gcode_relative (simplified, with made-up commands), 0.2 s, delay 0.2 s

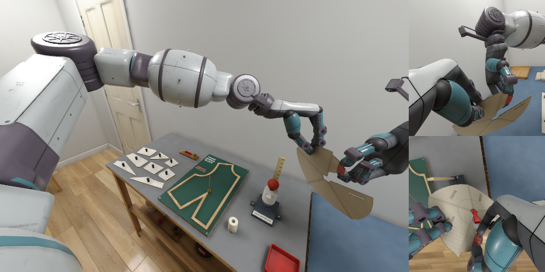R 602 -67 411, -63 67 -40, 32 -24 -92, 13, tips 24 34 134, 26 79 135, 9 56 79. L 656 -4 430, -5 -55 -83, -64 65 -39, 0, tips 22 -47 153, 30 -64 155, 6 -67 154. Base. Camera 200 52 649, 72 50 -48, 57 -82 0

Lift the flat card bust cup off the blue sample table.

T1 G91 G1 X0.0 Y0.0 Z0.0 A0.0 B0.0 C0.0 S0.0
T1 M100 (thumb) -1.6 -5.2 2.2
T1 M100 (index) -1.3 5.0 2.3
T2 G91 G1 X0.0 Y0.0 Z0.0 A0.0 B0.0 C0.0 S0.3
T2 M100 (index) -0.5 1.8 -0.1
